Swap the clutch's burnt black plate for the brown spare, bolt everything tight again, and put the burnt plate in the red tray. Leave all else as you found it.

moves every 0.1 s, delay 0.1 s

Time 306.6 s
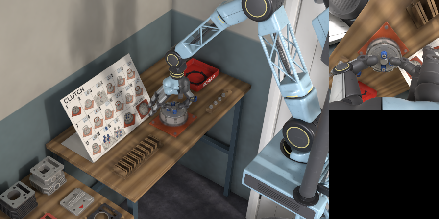C541 R516852666498600499401498489027t500473657i530611668m500523660r470609669e585699624

R519490534500515501500t500501500i500510492r500512491
R527495548500520501500t500501500i500508493r500509493
R532500555500523500500r500505496
R533508555500524500500i500505496
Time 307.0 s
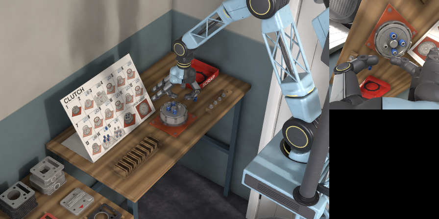C541 R524848681497600500401497512027t500474658i530620661m500524660r470623659e589698625

R530516551500525501500
R526525544501524501500i500504496
R521531537501523500500r500502498
R516531528501519500500i500501499
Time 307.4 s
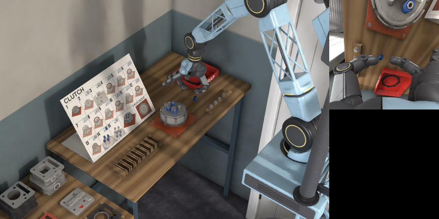C541 R536856700496600501411496545027t500474658i530624658m500524660r470623658e589702635

R511527520501514500500
R507518511501508500500
R503511505
R501504501501501500500
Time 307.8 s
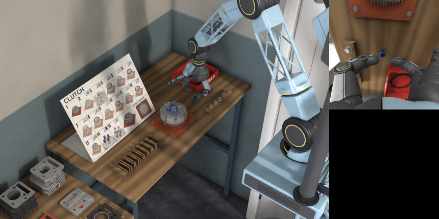C541 R540865708497600502420496560027t500474658i530625657m500524660r470623659e585708643

hold
hold
R500503500
R500505500
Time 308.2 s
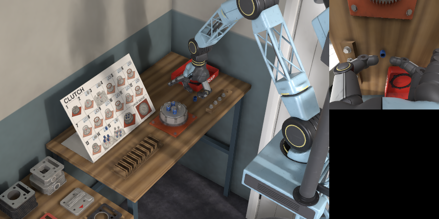C541 R540866708497600503421496561027t500474658i530625657m500524660r470623659e584709643

R501509500
R501510499
R501512499
R500512500
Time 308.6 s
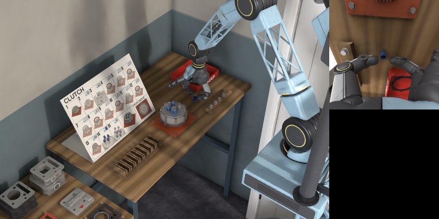C541 R541869708497600503421496561027t500474658i530625657m500524660r470623659e583710644

R500511500
R500508500
R500504500
hold
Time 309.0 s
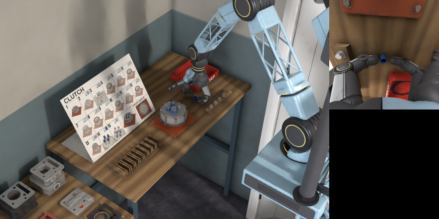C541 R541874708497600503421496561027t500474658i530625657m500524660r470623659e582713647

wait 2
Rt500503500m500496500r500502498
Rt500505500m500495500
Rm500495500
Rt500504500m500495500
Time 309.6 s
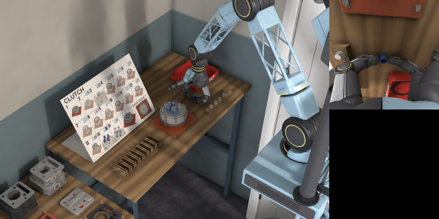C541 R541874708497600503421496561020t500477658i530625657m500521660r470622659e582713647

Rt500503500m500495500
Rt500503500m500495500
Rt500499499m500499499
Rt500500499i500497502m500497498r500501499
Rt500502498i500493506m500494496r500497503
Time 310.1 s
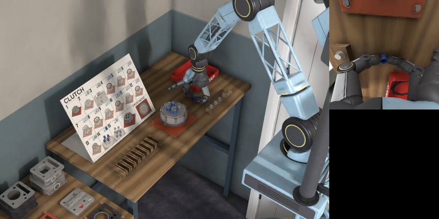C541 R541874708497600503421496561014t500479658i530625657m500517661r470622659e582713647

Ri500493506r500493506
R500499500t500504498i500492506m500494497r500491507
R500497500i500492506m500494498r500491507
R500493500i500492506r500493505
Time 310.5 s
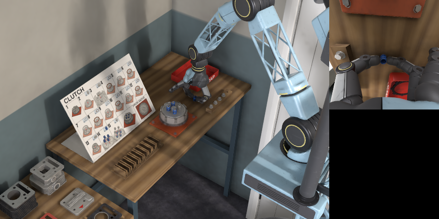C541 R541874708497600503421496561013t500479657i530618663m500515659r470616664e582713647

R500488500t500504499i500492505r500495504
R500484499i500492505
R500481498500501500500i500492505
R498478495500505500500i500492505
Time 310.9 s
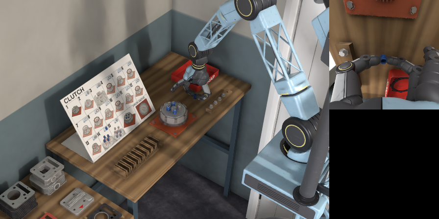C541 R541869708497600503421496561013t500479657i530608669m500515660r470609670e583710645

R495474491499509500500i500492505
R491472485499514500500
R488469480499519499500
R486470474500523499500
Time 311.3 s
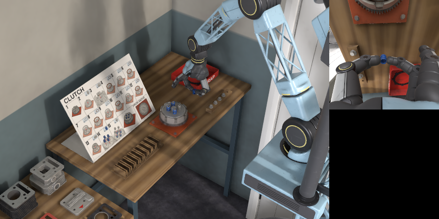C541 R539859704497600503428496570013t500480657i530599675m500515660r470606671e585705637

R483473468500524499500
R479480462499524500500
R475488455499524500500
R474496453499522499500
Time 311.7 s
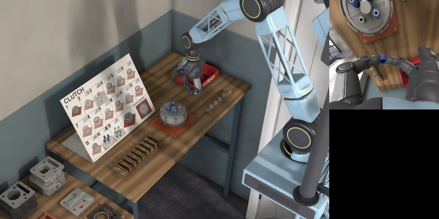C541 R532848692498600503455496589013t500480658i530598676m500515660r470606671e584699623

R476501456499520499500
R482505467499516500500
R489506479499511500500
R494504489499506500500
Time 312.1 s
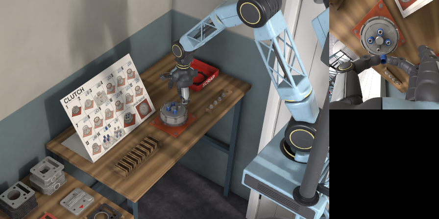C541 R522848675499600503482497598013t500480658i530598676m500515660r470606671e579698612

hold
hold
hold
hold
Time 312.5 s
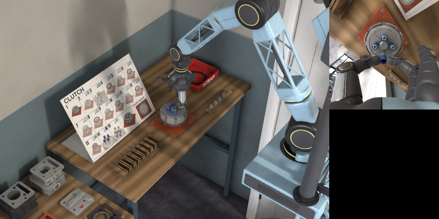C541 R521849672500600502487498599013t500480658i530598676m500515660r470606671e578699611

R500501500
R500503500
R499505500
R499506501
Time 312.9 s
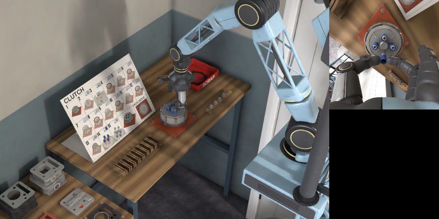C541 R521850672500600502487498599013t500480657i530598676m500515660r470606671e578699611

R500507501
R500508500
R500510500
R500511500
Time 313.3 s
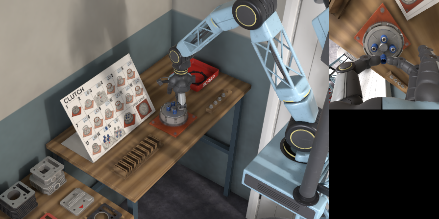C541 R520853672500600502487498599013t500480657i530598676m500515660r470606671e576700612

R501510500
R500506499
R500503499
hold
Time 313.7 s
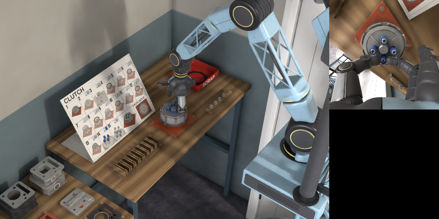C541 R521856672500600502487498599013t500480658i530598676m500515660r470606671e574701614

hold
hold
R500500500t500502499m500497499r500501499
Rt500501500m500499500r500501500
Rt500499500m500501500
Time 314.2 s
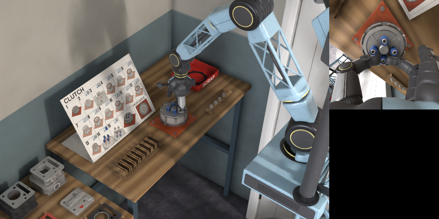C541 R521857672500600502487498599013t500479658i530598676m500516660r470605672e574702614

Rr500502499
R500498500t500498500m500501499
R500496500t500498500r500499501
R500492500t500494500i500502499m500505499r500501500
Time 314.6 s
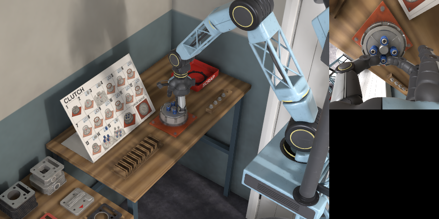C541 R520856672500600502487498599016t500478658i530598676m500517660r470607671e574702614

R501488500500501500500t500495500i500514492m500506500r500509494
R503483502500504500500t500497500i500515491r500512491
R507481504500510500500t500500501i500514491r500509493
R517481510500520500500t500501500i500510493m500501500
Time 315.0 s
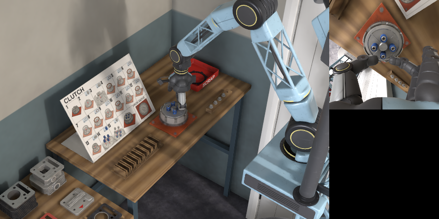C541 R521851672500600502491498600026t500474658i530610669m500523660r470613667e576700612

R529483517500530500500i500510492r500511491
R543488524499539500500i500509492r500511491
R551495529499545500500i500507493r500511491
R553504531499548500500i500505496e500501504
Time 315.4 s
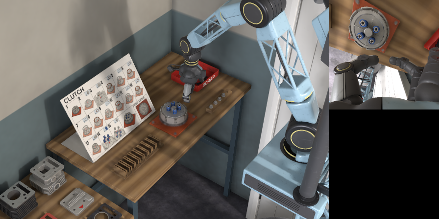C541 R535845680500600502536499593025t500474658i530621660m500523660r470621660e582696610

R551514529499549500500e492506509
R545525526500549500500r500501499
R539532523500548499500
R533535518500543499500
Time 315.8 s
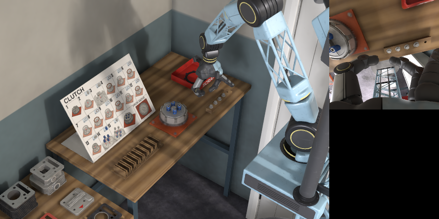C541 R554852691500600500587500549025t500475658i530624657m500523660r470624658e580698613

R526532515500537500500r500502498
R519523510500527500500i500501499r500502498
R512514507501517500500
R504507503501508500500
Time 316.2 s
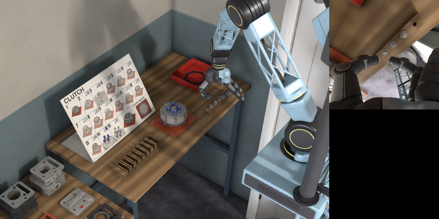C541 R564863696500600499600500503025t500475658i530624658m500523660r470623659e572705622

Rr500503497
R500500500
hold
hold
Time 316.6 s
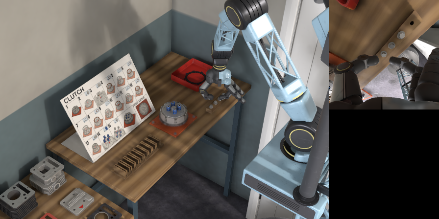C541 R565864697500600500600500499025t500475658i530623658m500523660r470623659e571706623

R500502500t500501500m500499500
R500504500
R501508500
R501510501
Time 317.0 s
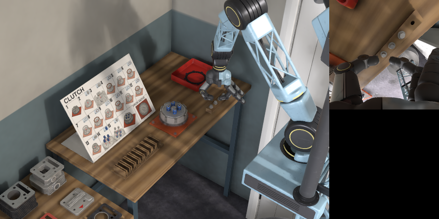C541 R565865697500600500600500499024t500475658i530623658m500523660r470623659e571706623

R501511501
R500510500
R500509499
R500506500
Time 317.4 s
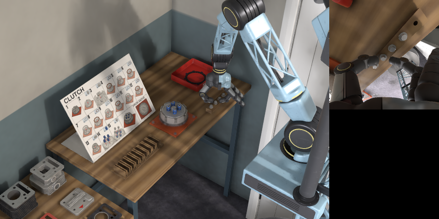C541 R565870697500600500600500499024t500475658i530623658m500522660r470623659e569709626

R500503500
hold
R500501500
hold
Rm500501501
Rt500503501m500497501r500502498
Rt500504500m500496500
Rt500504500
Rt500504500m500495500
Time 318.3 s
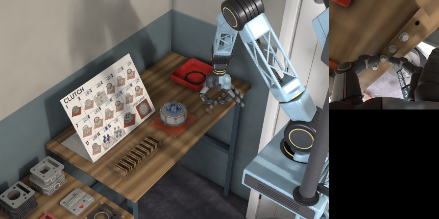C541 R565871697500600500600500499020t500477658i530623658m500520660r470622660e569709627

hold
Rt500503500m500496500
Rt500498500m500496500
Rt500499500m500500501
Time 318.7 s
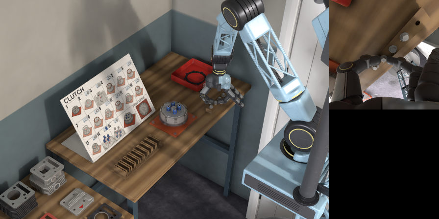C541 R565871697500600500600500499013t500480658i530623658m500515660r470622660e569709627

Rt500501499i500500499m500497499r500502498
Rt500503499i500496504m500496498r500497502
R500500500i500492507r500493505
R500499500t500504499i500491507m500495498r500492506
R500496500i500492506r500495504
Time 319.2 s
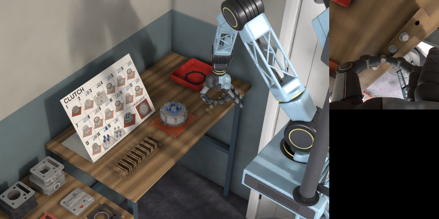C541 R565871697500600500600500499012t500479658i530618663m500515660r470613667e569709627

R500492500i500493505r500498501
R500488500t500504498i500494504m500494497
R500487500
R498484499500497500500i500495503r500502499
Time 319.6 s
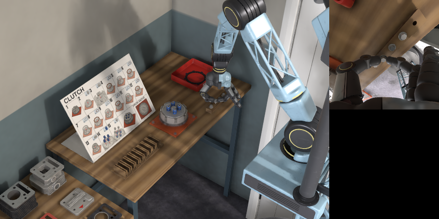C541 R565867697500600500600500499012t500480658i530609669m500515660r470605672e570708625

R494481497500492500500
R487477494500484500500i500496502
R481474491500475500500i500496502
R475471488499468500500
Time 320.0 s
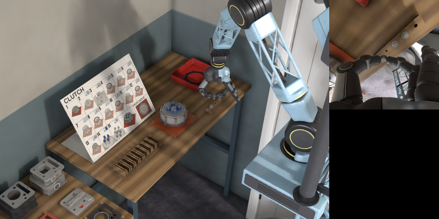C541 R561859695500600501599500514012t500480658i530604672m500515660r470607671e573704620

R472469486499464500500i500496502
R466471484499462500500
R460476482500461501500i500496502
R454484479499461501500
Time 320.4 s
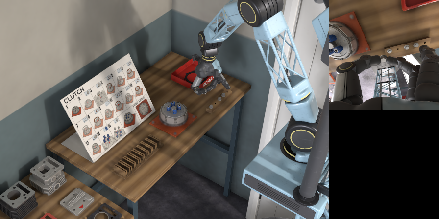C541 R549847689500600500579500561012t500480658i530600674m500515660r470607671e580698613

R448491475499461501500i500497501
R443497473499461500500
R441500472499462500500i500497501
R445504474499464501500
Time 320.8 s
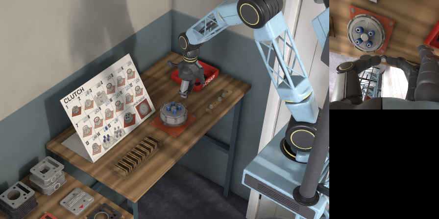C541 R527844680500600499534501594012t500480658i530597675m500515660r470607671e580698611

R453507478499467501500
R466508484499474501500
R479508490499483501500
R490506495499491501500
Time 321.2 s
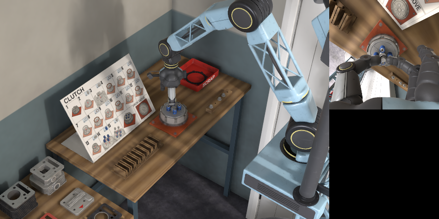C541 R510847671501600498492502600012t500480658i530596676m500515660r470607671e573702611

hold
hold
hold
hold
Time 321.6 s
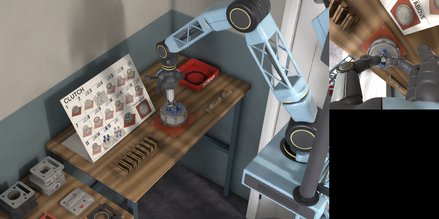C541 R508848671500600497487503599012t500480658i530596676m500515660r470607671e571703613

hold
R500502500
R500504500501500500500
R500506499
R501506499
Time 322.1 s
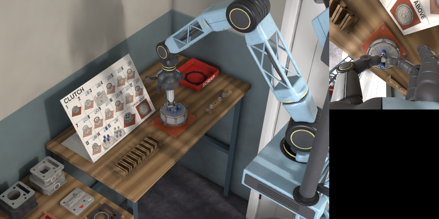C541 R508849671500600498487502599012t500480658i530596676m500515660r470607671e571703613

R501506500
R500507501
R500506500
R500505500
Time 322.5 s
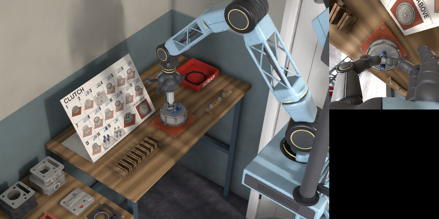C541 R508852671500600498487502599012t500480658i530596676m500515660r470607671e570704613

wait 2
Rt500503499i500499500m500495498
Rt500501499m500498499
Rt500499500i500501500m500501500
Ri500501500
R501500500t500499500m500502500
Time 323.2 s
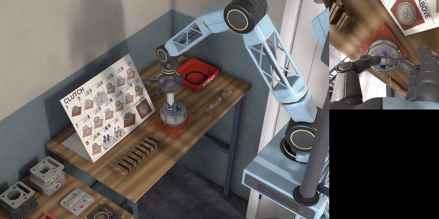C541 R508852671500600498487502599012t500479658i530596676m500515660r470607671e569704613

R500497500t500498500m500502500
R500492500t500496500i500502499m500504500r500501499
R501489500500501500500t500495500i500515492m500506500r500508494
R507486503500505500500t500497500i500519489m500506500r500507495
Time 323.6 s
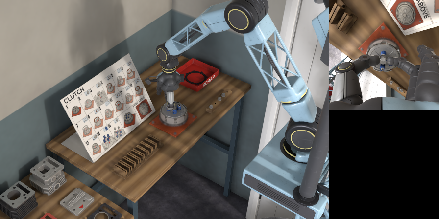C541 R508851671500600498487502599018t500477658i530597676m500518660r470606671e570704613

R514485508501510500500i500522486r500515488
R526487517501518500500i500514490r500513490
R537491524500525500500i500510492r500509493
R547496530500530500500i500505495r500506495
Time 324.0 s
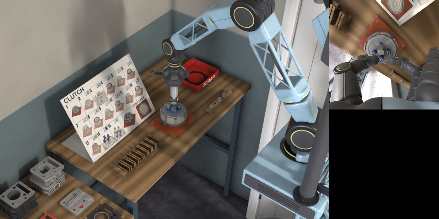C541 R516845675500600499506501600025t500475658i530620661m500523660r470616664e574701611

R554499533500532500500i500504496r500505496
R556500534500533500500i500505496r500505496
R556500535500533499500i500503497
R555501533500533499500i500505496r500504496
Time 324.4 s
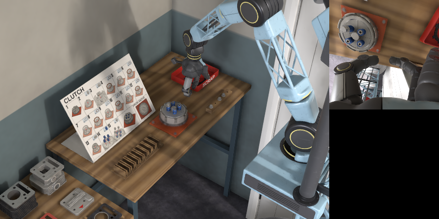C541 R537845688499600499549502587025t500474658i530622660m500523660r470621660e581698614

R553504532501533499500i500502498
R549510530501533499500r500502498
R544518527500533499500
R538527524500533499500
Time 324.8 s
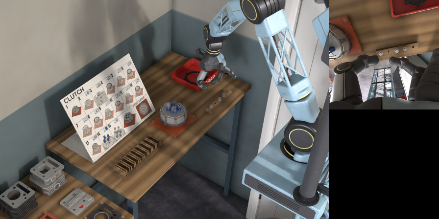C541 R559847700499600499583501555025t500475658i530625657m500523660r470624657e583698619

R534532521501532499500e479519522
R529532518501530499500e479520522
R524528515501526499500
R518521511500518499500
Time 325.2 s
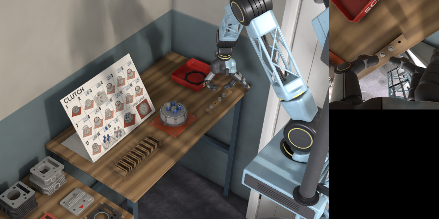C541 R572860709500600500599500514025t500475658i530625657m500523660r470625657e576705628

R511513507500511499500
R504505503501505500500
R502501501501502500500
hold
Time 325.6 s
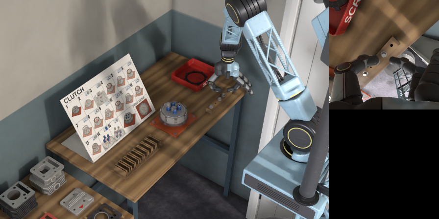C541 R576864711500600500600500499025t500475658i530625657m500523660r470625657e573710633

R500500499
hold
hold
R500502500
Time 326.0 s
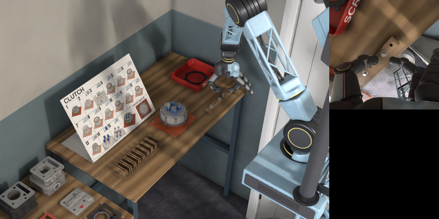C541 R576864711500600500600500499025t500475658i530625657m500523660r470625657e573709633

R500505500t500501500m500499500
R500508500
R500510499
R500511499
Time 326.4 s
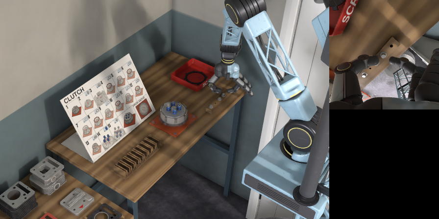C541 R576867711500600500600500499024t500475658i530625657m500522660r470625657e572710634

R499511500
R499509500
R500506500
R501503500
